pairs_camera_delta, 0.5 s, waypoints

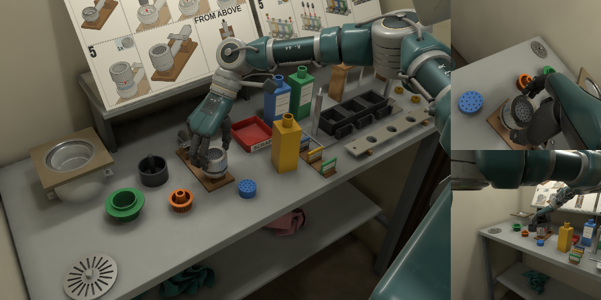R -26 10 906, 2 77 64, -64 50 -58, 66, tips 15 6 125, 24 87 126, 7 87 126, -10 40 66, -21 39 60. Camera 680, -3 -75 -66

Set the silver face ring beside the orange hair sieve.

position x=+1 y=+0 z=-1 rotation rx=-0.3 ry=-5.7 rz=-4.9 grip=-10 thumb thumb_x=+0 thumb_y=+3 thumb_z=+0 index index_x=+0 index_y=-8 index_z=+0 middle middle_x=+0 middle_y=-5 middle_z=+0 little little_x=+0 little_y=+0 little_z=+0
